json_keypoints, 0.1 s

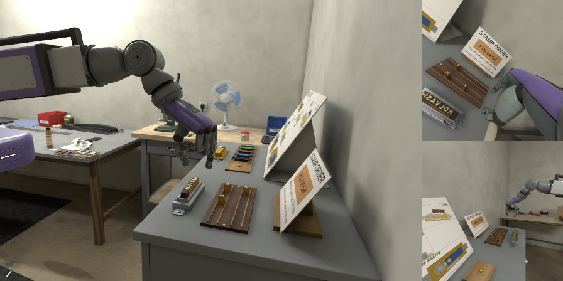R 683 144 1082, 0 0 -100, 100 7 0, 17, tips 15 22 122, 15 73 123, 6 36 87, -9 31 78, -18 32 70. Base. Camera 870 -349 1260, -30 92 -24, 95 32 4
{"arm": {"points": [683.2, 143.7, 1201.8, 664.5, 142.2, 1081.9, 701.3, 144.8, 1081.8], "thumb": [15.1, 22.5, 121.8], "index": [15.3, 72.5, 122.8], "middle": [6.3, 36.2, 86.8], "ring": [-8.6, 31.2, 78.4], "little": [-18.2, 32.4, 70.0]}, "base": [0.0, 0.0, 0.000]}

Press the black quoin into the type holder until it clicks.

{"done": true}
